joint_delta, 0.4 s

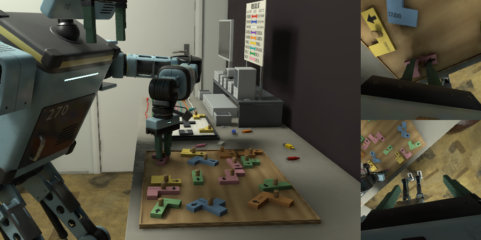R joints 13 146 47 96 144 -96 42, 411 -232 414, 0 0 -100, 0 -100 0, 110. L joints 116 32 -95 122 83 -86 73, 396 99 35, 0 0 -100, -30 -95 0, 30. Torso joints 364. Base. Camera 885 -989 444, -36 90 -24, 93 37 0

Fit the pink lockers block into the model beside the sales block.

L500500500501499500501473 B500500500
